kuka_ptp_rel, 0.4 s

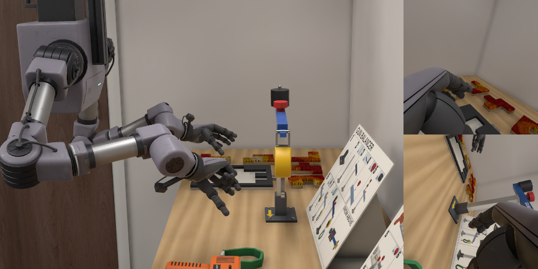R joints -9 60 120 84 -42 -75, 490 -349 149, 64 2 -77, 15 97 16, 96, tips 15 -13 123, 26 103 125, 5 106 126, -11 40 66, -27 38 60. L joints -17 8 135 149 57 -86, 464 260 136, 81 -13 -58, -31 -93 -22, 96, tips 15 12 123, 26 -105 124, 5 -106 125, -16 -106 122, -40 -102 103. Torso joints 448. Base. Camera 534 -1784 650, -7 97 -23, 100 7 -3

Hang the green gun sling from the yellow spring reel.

R: PTP_REL {A1 17.59, A2 -14.83, A3 -14.57, A4 -6.84, A5 -32.62, A6 -2.84}
L: PTP_REL {A1 -0.11, A2 -0.07, A3 0.04, A4 -0.05, A5 -0.06, A6 -0.01}
